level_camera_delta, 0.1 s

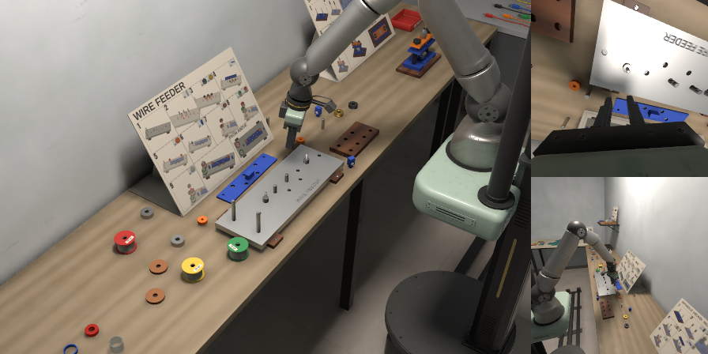R 68 1118 1543, -14 99 2, -21 0 -98, 26. Base. Camera 1201, 0 63 78, 100 0 0

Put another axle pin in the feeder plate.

R506501548502477509500
